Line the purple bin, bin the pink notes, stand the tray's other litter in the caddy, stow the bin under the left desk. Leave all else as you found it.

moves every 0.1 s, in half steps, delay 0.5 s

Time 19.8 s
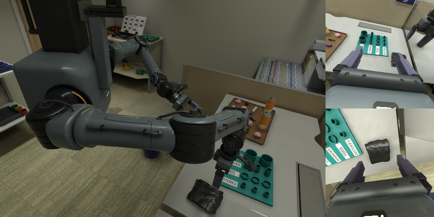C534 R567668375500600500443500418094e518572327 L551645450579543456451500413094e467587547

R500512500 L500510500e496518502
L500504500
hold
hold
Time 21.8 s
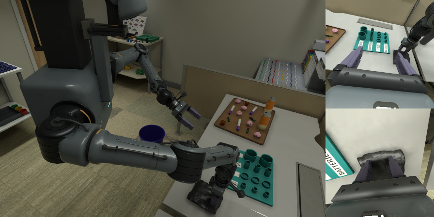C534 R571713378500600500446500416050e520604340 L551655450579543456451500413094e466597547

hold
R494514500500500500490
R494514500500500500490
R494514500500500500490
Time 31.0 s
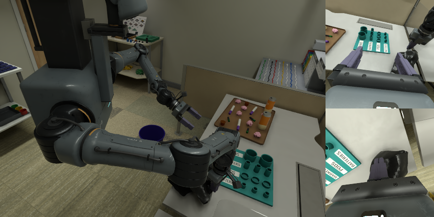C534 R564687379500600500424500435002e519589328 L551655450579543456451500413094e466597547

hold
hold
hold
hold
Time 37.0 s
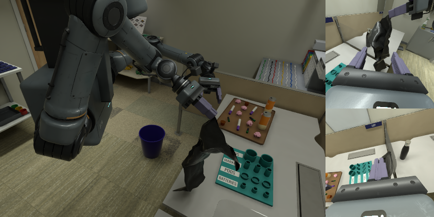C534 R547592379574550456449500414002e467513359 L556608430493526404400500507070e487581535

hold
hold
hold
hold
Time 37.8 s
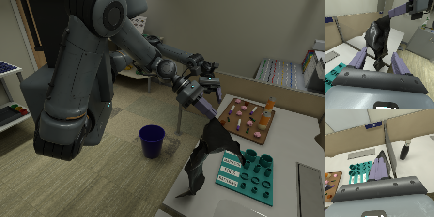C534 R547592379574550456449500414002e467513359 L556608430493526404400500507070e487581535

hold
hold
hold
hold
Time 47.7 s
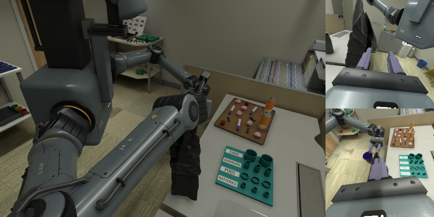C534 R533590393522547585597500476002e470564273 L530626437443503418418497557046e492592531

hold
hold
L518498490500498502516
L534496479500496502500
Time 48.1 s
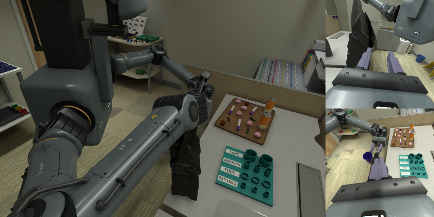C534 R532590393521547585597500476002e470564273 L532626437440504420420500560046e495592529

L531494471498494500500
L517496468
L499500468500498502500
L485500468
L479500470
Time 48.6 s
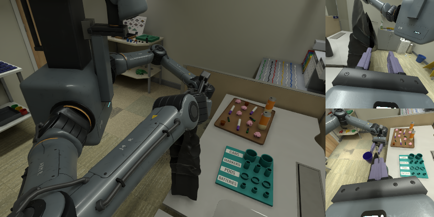C534 R532590393521547585597500476002e470564273 L534626436441504420419500559046e497594527

L479502470
L483502476
L488500484
L494498492
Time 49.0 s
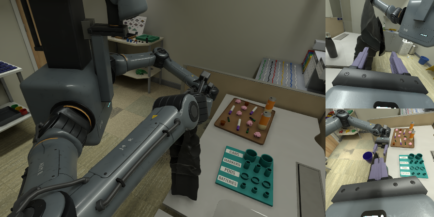C534 R532590393521547585597500476002e470564273 L537625430443503418418500557062e499595524

L498500496
L500500498
hold
L500500500500500500460
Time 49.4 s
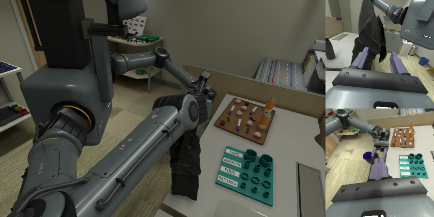C534 R532590393521547585597500476002e470564273 L532625423443503418418500557062e499594524

L500500500500500500460
L500500500500500500460
L500500500500500500460
L500500500500500500460
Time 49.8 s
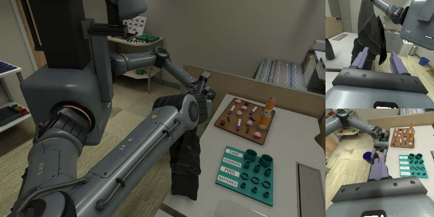C534 R532590393521547585597500476002e470564273 L532625422443503418418500557062e499594524

L500500500500500500469
hold
hold
hold
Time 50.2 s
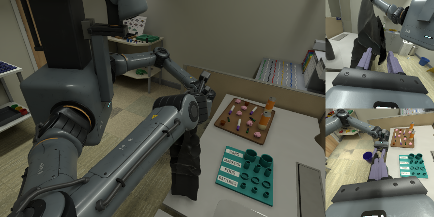C534 R532590393521547585597500476002e470564273 L532625422443503418418500557031e499594524

hold
hold
hold
hold
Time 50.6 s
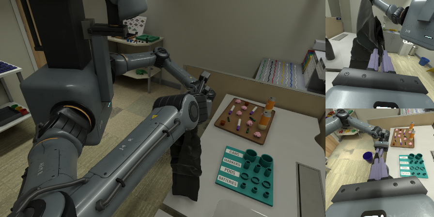C534 R532590393521547585597500476002e470564273 L532625422443503418418500557006e499594524

hold
hold
hold
B498502499
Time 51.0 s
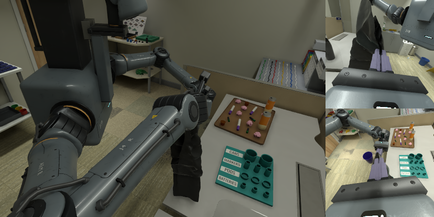C534 R532590393521547585597500476002e470564273 L532625422443503418418500557006e499594524

B494506497
B490510495
B486514493
B482517492
B477521490
B474524488
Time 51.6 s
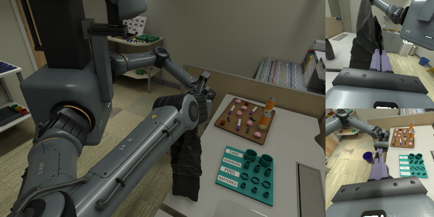C534 R532590393522547585597499476002e468564273 L532625422443503418418500557006e498594524

B470528486
B467531484
B464534482
B461537481
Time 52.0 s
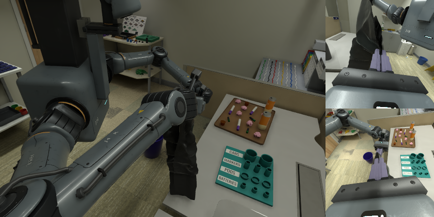C534 R525590397524547585596499474002e457564280 L525625427441503419419500559006e494594530

B459540481
B456542480
B454544478
B452546477
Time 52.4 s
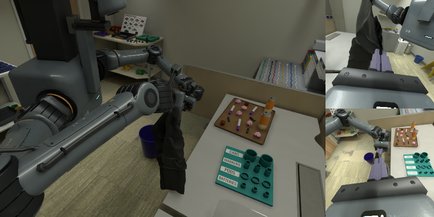C534 R510590405527547584595500469002e437564292 L512625435437503422422500563006e485594540

B450547476
B449548476
B449550475
B448551475
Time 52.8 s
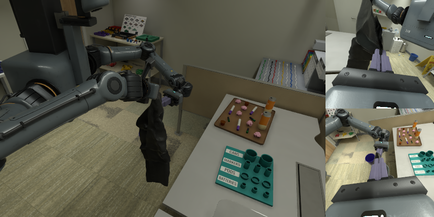C534 R492590418532547582593500463002e410564309 L495625447433503426426500567006e474594554

B447551475
B447550475
B448550475
B448550475
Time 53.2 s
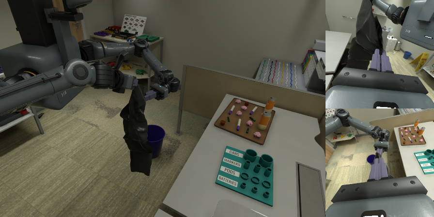C534 R470590434538547579590500457002e381564332 L475625463427503431431500573006e463594571

B449549475
B450547476
B452546477
B454544478
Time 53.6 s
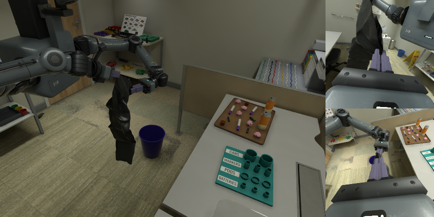C534 R448590453544547576587500450002e352564358 L456625481422503437437500578006e452594590

B456542479
B458540481
B461537482
B464534483
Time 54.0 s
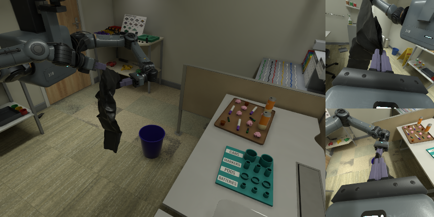C534 R429590472550547573583500444002e326564385 L439625500418503443443500582006e443594609

B467531484
B471528486
B474524488
B477521489
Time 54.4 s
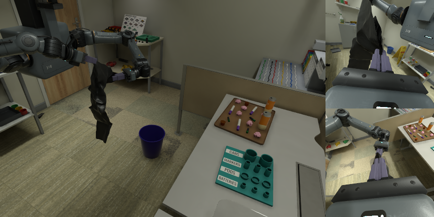C534 R414590490554547569579500439002e307564408 L426625517414503448448500586006e437594625

B481517491
B486513493
B490510495
B494506497
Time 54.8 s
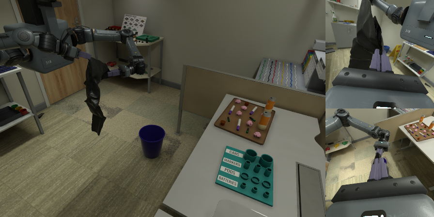C534 R404590504557547567576500435002e293564426 L417625530412503453452500588006e433594637

hold
hold
hold
hold
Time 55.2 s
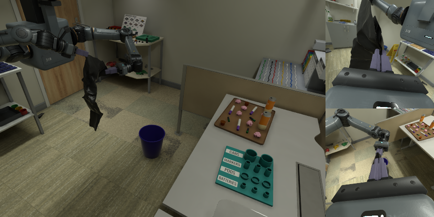C534 R399590511559547565574500433002e287564435 L412625538411503455455500589006e431594643

hold
hold
R500502500 L500502500502500498500
R496518498 L496510504510496490500
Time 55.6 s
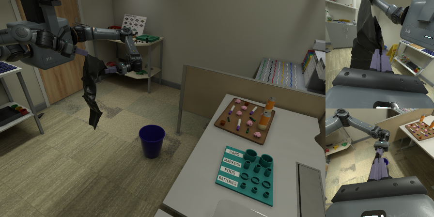C534 R398590512559547565574500433002e286564436 L412625538411503455455500589006e431594643

R494534498498498502500 L492518508520490480500
R492540498 L492522512523488475500
R492542498498498502500 L494524512523488473500
R492542496498498502500 L494524512523488473500
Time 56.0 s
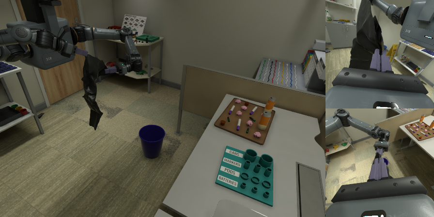C534 R398590512559547565574500433002e286564436 L412625538411503455455500589006e431594643

R494540496498498502500 L494522512523490475500e486448514
R494542498498498502500 L496522514523490475500e486460516
R492542498498498502500 L496522514525488473500e486464512
R492540498498498502500 L494522514525488473500e488470510
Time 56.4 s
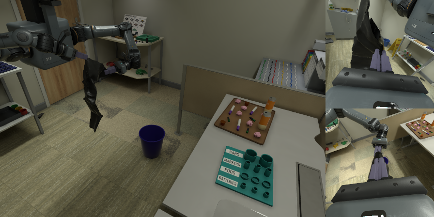C534 R397597512558549565575500434002e286567435 L411629540416522450448494585006e430579646

R492540496496498502500 L494522514523490475500e492476508
R494542496 L496522514523490475500e494482504
R494542496498498502500 L496520514523488473500e492480500
R492542498 L496520516525488475500e494478494
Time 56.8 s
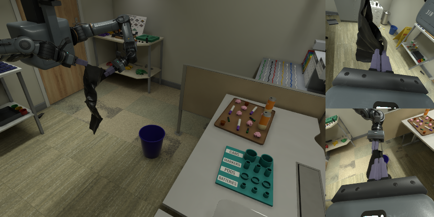C534 R396606511556550566576500435002e286570434 L409634543427546449439491579006e427569649

R492540498498498502500 L496520516523488475500e492468486
R494540496498498502500 L496520516523488475500e492464480
R494540496498498502500 L496520516523488475500
R492542498498498502500 L496518516523490475500
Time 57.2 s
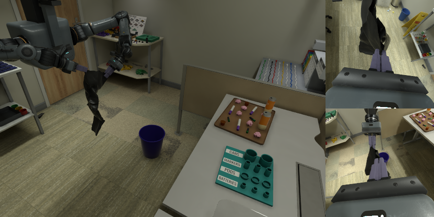C534 R394615511555552565577500436002e286573434 L408639546442568454431490572006e425565651

R492542498498498502500 L498518518523490473500
R492540496498498502500 L498518518525488473500
R492540496496498502500 L496518518523488475500
R492542494 L498514516518490482500
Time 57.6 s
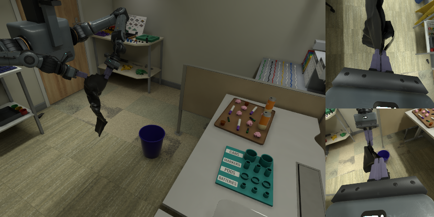C534 R392624510553554566578500437002e287575433 L408644550461584463423492563006e423558647

R492542494498498502500 L500508514514494486500
R494542494496498502500 L500504510510496492500
R494538494 L500504504
R494524494
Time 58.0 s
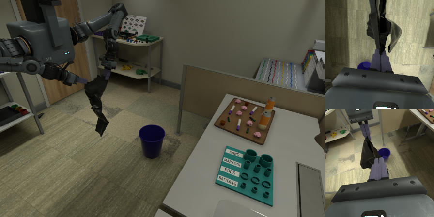C534 R391633510551555566579500439002e288578433 L407648553481596477417497555006e422550638

hold
R498502494498500502500
hold
R500500496
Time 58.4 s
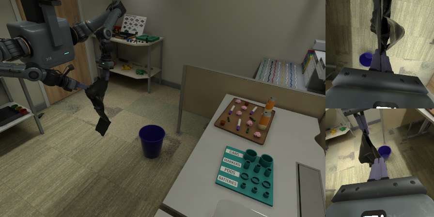C534 R389642510549557566580500440002e289581432 L407649555491598485414500551006e421548633

L500500504
hold
hold
hold
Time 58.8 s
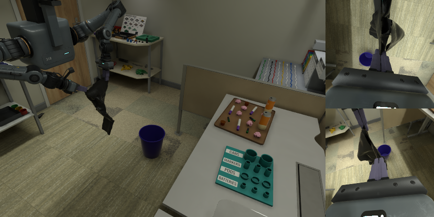C534 R389644509549557566580500440002e289581432 L407650555491598485414500551006e421548633

hold
hold
hold
hold
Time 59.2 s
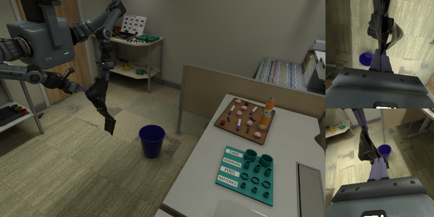C534 R389644509549557566580500440002e289581432 L407650555491598485414500551006e421548633

hold
hold
hold
hold
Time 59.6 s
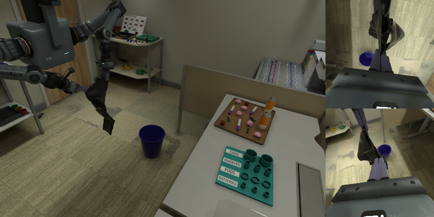C534 R389644509549557566580500440002e289581432 L407650555491598485414500551006e421548633

hold
hold
hold
R506510508
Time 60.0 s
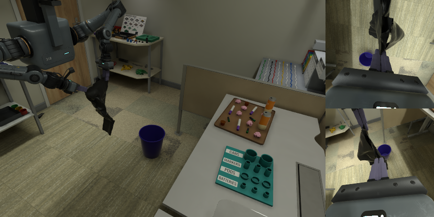C534 R389644509549557566580500440002e289581432 L407650555491598485414500551006e421548633

R513520522498500500540
R517524530500500500540 L502500502500500500500
R517524530500500500540
R515522528500502500540
R513518526500502500540
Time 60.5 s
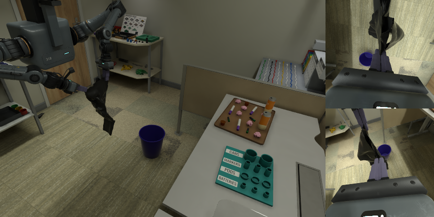C534 R389645510549557566580500440002e290581432 L407650555491598485414500551006e421548633

R511518524500500500537
R510516520
R506510512
R502504504
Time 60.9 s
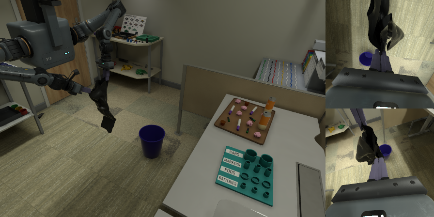C534 R393651516549557566580500440013e299582432 L407650556491598485414500551006e421548633

hold
hold
R500498500500500500460
R500498500500500500460
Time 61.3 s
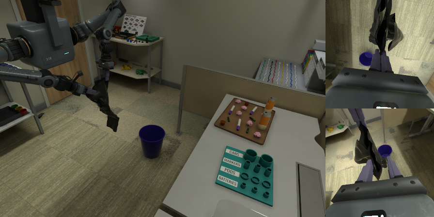C534 R395654520549557566580500440046e305583433 L407650556491598485414500551006e421548633

R500500500500500500460
hold
hold
R500500500500500500460
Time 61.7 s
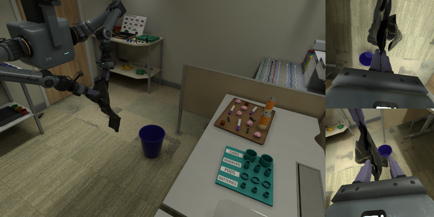C534 R395654521549557566580500440050e305583433 L407650556491598485414500551006e421548633

hold
hold
hold
hold
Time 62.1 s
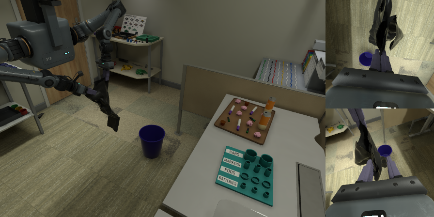C534 R395654521549557566580500440026e305583433 L407650556491598485414500551006e421548633

hold
hold
hold
hold
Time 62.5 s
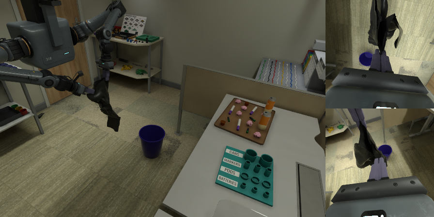C534 R395654521549557566580500440002e305583433 L407650556491598485414500551006e421548633

hold
hold
hold
L500518500488498506500
